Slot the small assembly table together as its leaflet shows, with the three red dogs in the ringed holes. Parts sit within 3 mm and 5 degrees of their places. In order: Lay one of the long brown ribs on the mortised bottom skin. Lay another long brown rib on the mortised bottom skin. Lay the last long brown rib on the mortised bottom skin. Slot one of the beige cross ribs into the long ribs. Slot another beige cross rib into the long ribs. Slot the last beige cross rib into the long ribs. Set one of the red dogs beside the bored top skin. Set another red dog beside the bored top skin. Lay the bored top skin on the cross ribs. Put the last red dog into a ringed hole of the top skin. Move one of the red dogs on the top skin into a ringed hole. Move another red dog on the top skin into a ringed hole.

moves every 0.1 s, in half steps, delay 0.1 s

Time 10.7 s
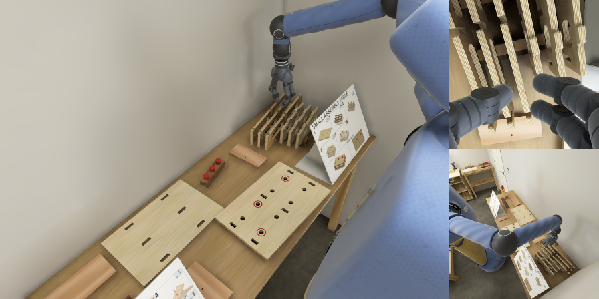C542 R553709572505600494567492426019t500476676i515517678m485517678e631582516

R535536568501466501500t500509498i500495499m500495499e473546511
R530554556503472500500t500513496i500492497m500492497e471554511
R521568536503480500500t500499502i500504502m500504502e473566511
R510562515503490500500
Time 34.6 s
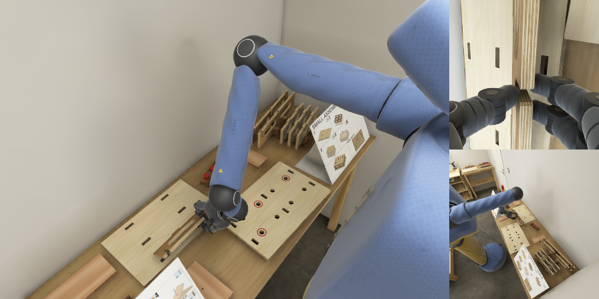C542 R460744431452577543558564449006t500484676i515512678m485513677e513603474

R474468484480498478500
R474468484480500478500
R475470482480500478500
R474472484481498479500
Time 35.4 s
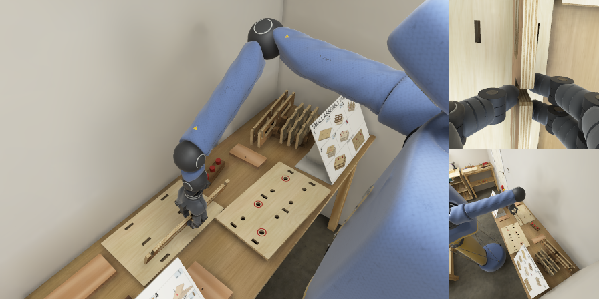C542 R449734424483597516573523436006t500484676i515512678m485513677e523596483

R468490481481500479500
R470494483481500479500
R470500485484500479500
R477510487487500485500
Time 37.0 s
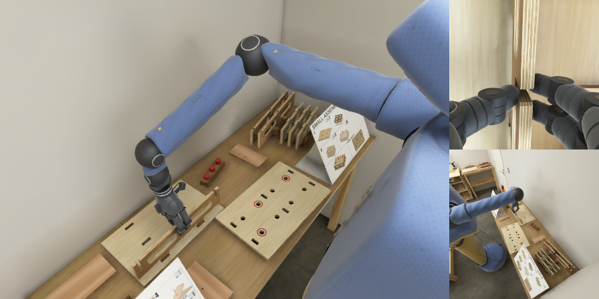C542 R439739419512599493574486434006t500484676i515512678m485513677e513605473

hold
hold
hold
R499504499
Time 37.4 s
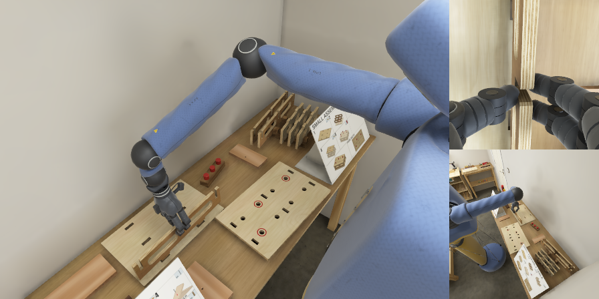C542 R439739419515599493574484434006t500484676i515512678m485513677e511605472

R496512502499500499500
R497514500
R499510499
R500508497
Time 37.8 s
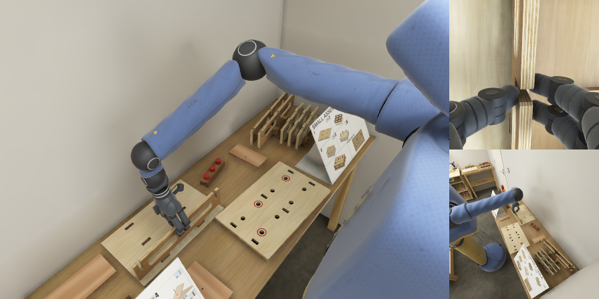C542 R439742419516598492573483434006t500484676i515512678m485513677e511607471

R503508497
R503510497
R500510497
R500512497
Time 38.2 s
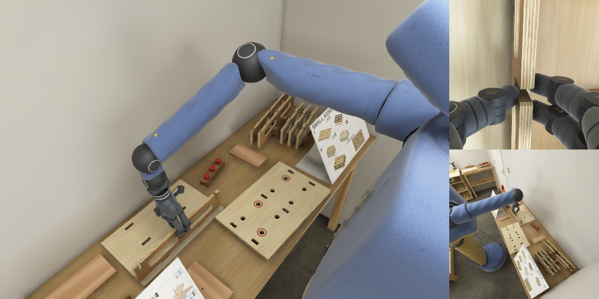C542 R439744419516598492573483434006t500484676i515512678m485513677e510609471

R501514499
R501514499
R501512499
R501510499
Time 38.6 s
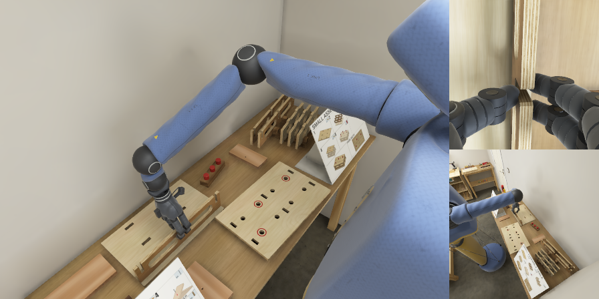C542 R439746419516598492573483434006t500484676i515512678m485513677e510610471

hold
hold
R501508499t500513495i500489496m500490497
R501504499t500499500i500499500m500499500
R503500497t500498500i500501500m500501500
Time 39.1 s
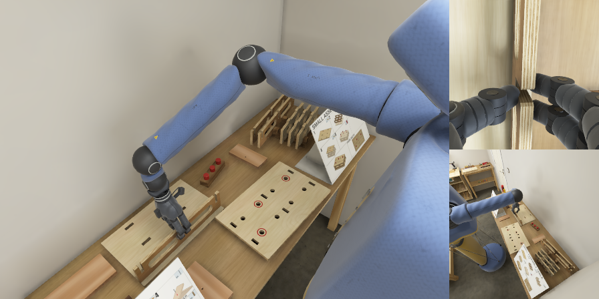C542 R439746419516598492574483434007t500484676i515513678m485514678e510610471

R503498497t500497500i500502499m500502499
R501496499t500497500i500503500m500503500e494494497
R498494496t500493500i500510500m500508500
R488494481501500501500
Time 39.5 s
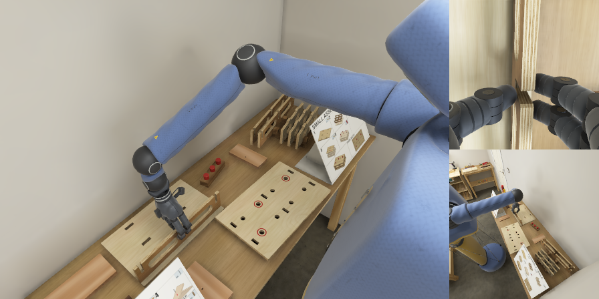C542 R439746419516598493573483434014t500480676i515516678m485516678e510610471

R473494464t500497500i500506500
R457494449502500504500m500503500
R450494439502500507500t500500501
R447494434502498507500
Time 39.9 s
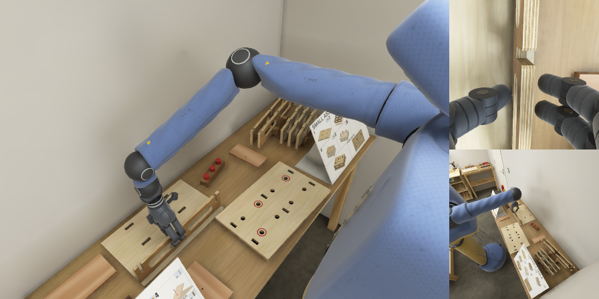C542 R430745409513599493574486434025t500475676i515523678m485523678e504610463

R446492432502498507500
R446492435503500508500
R450494439502500507500e467504444
R460496449500498506500
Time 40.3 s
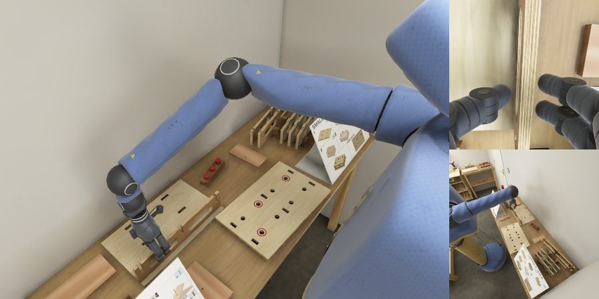C542 R420744397509599495575490435026t500475677i515523678m485524678e497611454

R471496461500498506500
R487496479
hold
hold
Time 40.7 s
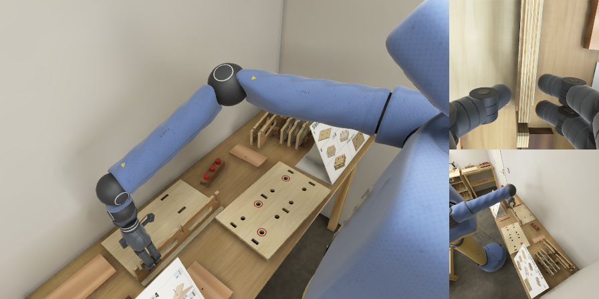C542 R414744390506600495576492435026t500475677i515523678m485524678e493612446

R503498500
hold
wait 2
R501498501
hold
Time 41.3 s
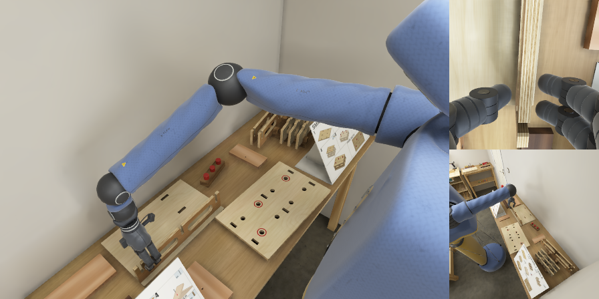C542 R414744390506600495576492435026t500475677i515523678m485524678e493612446

hold
hold
Rt500506500i500495500m500496501
hold
Rt500506500i500495500m500495500
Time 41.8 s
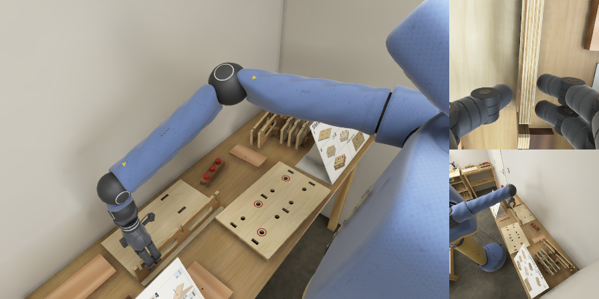C542 R414744391506600495576492435021t500478677i515521678m485522678e493612446

Rt500506500i500494500m500494500
Rt500506500i500495500m500494500
Rt500506500i500494500m500494500
Rt500502499i500498499m500498499
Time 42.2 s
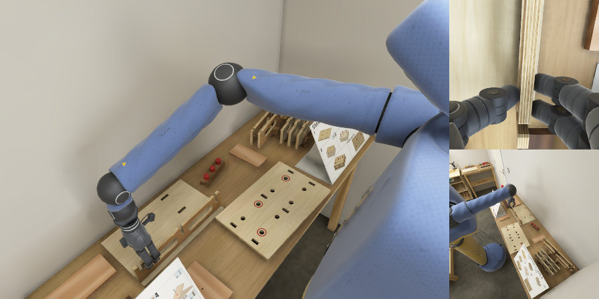C542 R414744391506600495576492435009t500485677i515516679m485516679e493612446

Rt500511495i500491496m500492496
Rt500521490i500484493m500484493
Rt500527485i500479490m500479490
R507498496t500526486
R518496490501496501500i500479491m500479491
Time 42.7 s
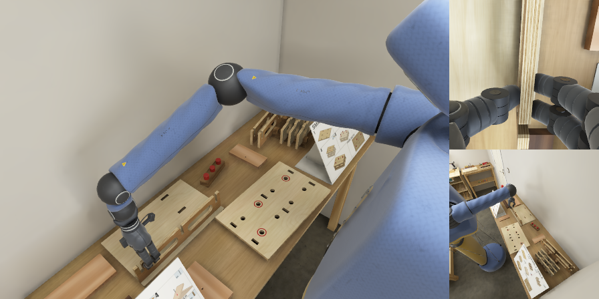C542 R414744391506600495576492435006t500487676i515515678m485515678e493612446

R525496488501492501500
R529498486500492500500
R529498486499492499500
R531498485499490499500
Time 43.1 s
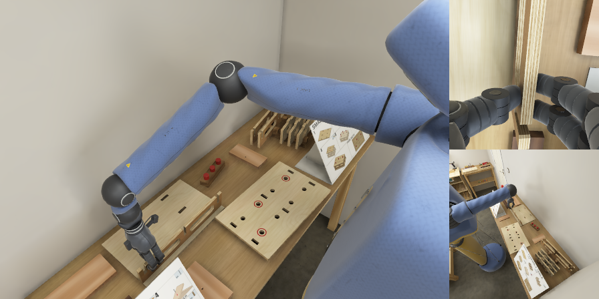C542 R418744389505600496578493438006t500487676i515516678m485515678e494611448

R531498485499490499500i500477490
R531498485499490499500
R529498484499492499500
R528498485499492499500
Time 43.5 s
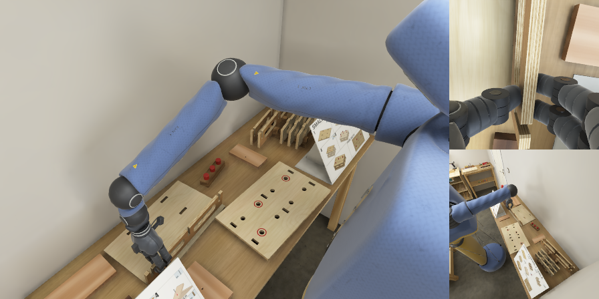C542 R425744386506600496583493445006t500487676i515516678m485515678e496610451

R521498489
hold
R504498496501498499500
hold
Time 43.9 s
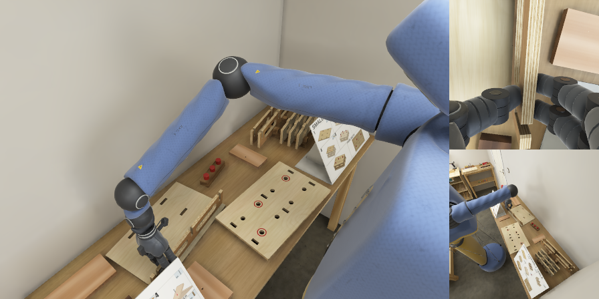C542 R428744385506600496584493447006t500487676i515515678m485515678e496610452

hold
hold
R497498500
R493498502
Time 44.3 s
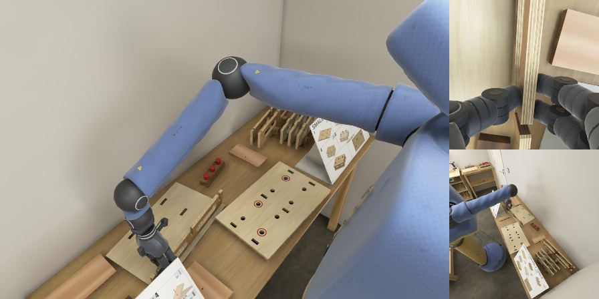C542 R428744385506600496585493447006t500487676i515516678m485515678e496609451

R493498502
R493498502
R493500502
R494502503
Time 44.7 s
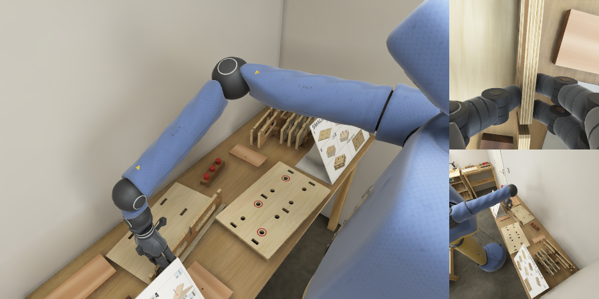C542 R427744385507600496585492447006t500487676i515515678m485515678e495610450

R497502500
R499504499
hold
hold
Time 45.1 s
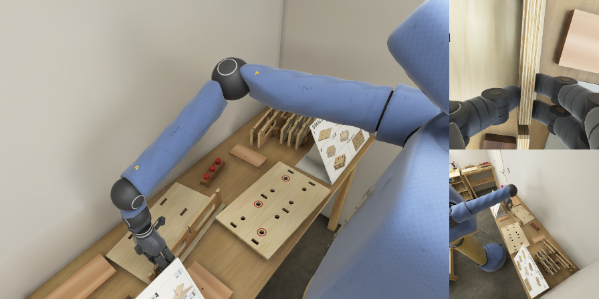C542 R426744386507600496585492447005t500487676i515515678m485515678e495610450

Rt500519491i500483493m500484493
R501500499t500506497i500494498m500494498
R501498499t500499500i500501500m500501500
Rt500498500i500502500m500502500
R501496499t500498500i500503500m500503500
Rt500497500i500504500m500504500
R501492499t500493500i500505500m500505500
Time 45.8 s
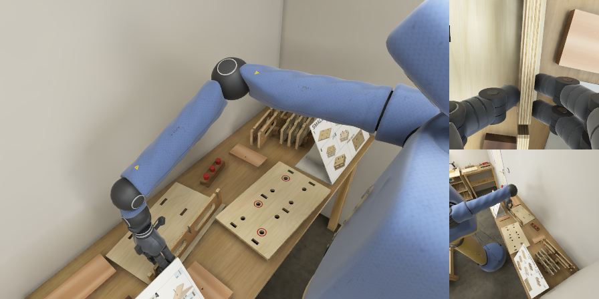C542 R426744386507600496585492447011t500484676i515518678m485518678e495610450

R501488499i500503500m500503500
R501472499e500480503
R504456501e504470507
R515442522e519462529
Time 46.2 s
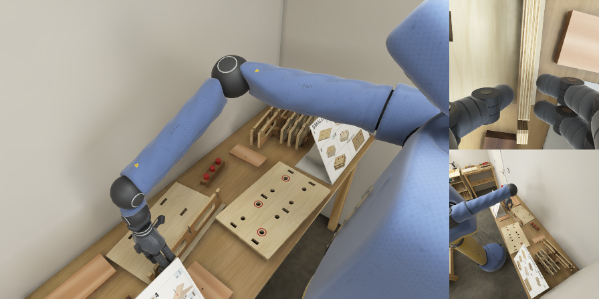C542 R426740386506600496585493448022t500477677i515522678m485522678e496605451

R528440546e536458553
R543460568e546468565
R554484583e553482572
R557496589e559492575
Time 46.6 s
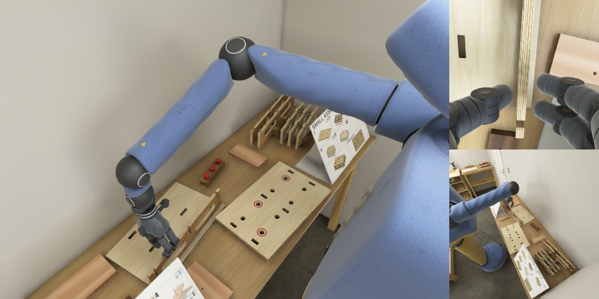C542 R431730395506600497585493447022t500477677i515522678m485522678e503598461

R555496587500500500500e563488573
R555496587e564488569
R554496586e561486560
R555496585
